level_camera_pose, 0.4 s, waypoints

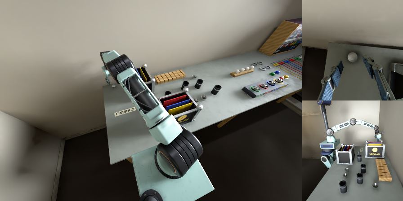R -350 611 702, -21 95 24, 75 0 66, 60. Base. Head -20 52. Camera 698, 0 79 62, 100 0 0
R413653426479595524575500566060 B500500500 E500500

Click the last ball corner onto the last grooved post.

R410667427
